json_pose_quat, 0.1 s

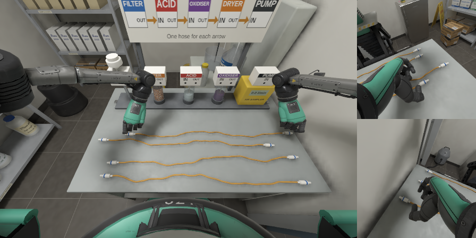R 424 -495 80, 8 -39 -92, -100 -7 -5, 23, tips 16 21 107, 17 74 107, 6 44 74, -10 40 66, -21 39 60. L 417 220 80, 9 39 -92, 100 -7 6, 23, tips 16 -21 107, 17 -74 107, 6 -44 74, -10 -40 66, -22 -39 60. Base. Head 0 49. Camera 112 0 535, 60 0 -80, 0 -100 0
{"right": {"position": [0.424, -0.495, 0.080], "rotation": [0.119, 0.712, -0.672, 0.165], "gripper": 0.023, "thumb": [0.016, 0.021, 0.107], "index": [0.017, 0.074, 0.107], "middle": [0.006, 0.044, 0.074], "ring": [-0.010, 0.040, 0.066], "little": [-0.021, 0.039, 0.060]}, "left": {"position": [0.417, 0.220, 0.080], "rotation": [0.114, -0.712, -0.672, -0.168], "gripper": 0.023, "thumb": [0.016, -0.021, 0.107], "index": [0.017, -0.074, 0.107], "middle": [0.006, -0.044, 0.074], "ring": [-0.010, -0.040, 0.066], "little": [-0.022, -0.039, 0.060]}, "base": [0.000, 0.000, 0.000], "head": [0.002, 0.851]}

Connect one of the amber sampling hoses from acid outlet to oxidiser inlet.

{"right": {"position": [0.429, -0.507, 0.056], "rotation": [0.141, 0.696, -0.687, 0.156], "ring": [-0.010, 0.040, 0.067], "little": [-0.021, 0.039, 0.059]}, "left": {"position": [0.422, 0.220, 0.057], "rotation": [0.133, -0.697, -0.688, -0.155], "thumb": [0.017, -0.020, 0.107], "middle": [0.005, -0.044, 0.074], "ring": [-0.010, -0.041, 0.066], "little": [-0.021, -0.039, 0.060]}}
